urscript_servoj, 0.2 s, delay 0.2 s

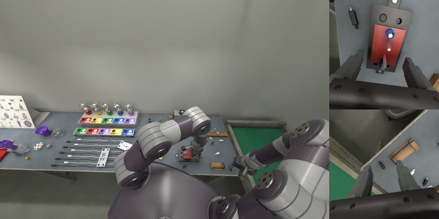R joints 23 27 30 117 4 7 -17, 326 -301 130, 0 1 -100, 18 98 1, 50. L joints -39 42 37 86 1 15 -30, 347 -48 59, -1 0 -100, 93 37 -1, 84. Torso joints 797. Base. Camera 14 28 869, 60 26 -76, 39 -92 0
servoj([0.4027, 0.4649, 0.5276, 2.0368, 0.0660, 0.1168, -0.2913]) # right
rq_move(118) # right
servoj([-0.6880, 0.7250, 0.6538, 1.4991, 0.0119, 0.2701, -0.5157]) # left
rq_move(28) # left
set_torso([0.797])
set_base([0.000, 0.000, 0.0000])

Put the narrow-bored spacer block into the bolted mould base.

servoj([-0.6845, 0.5702, 0.6255, 1.5967, 0.0090, 0.3539, -0.5080]) # left
set_base([0.000, 0.000, -0.0003])
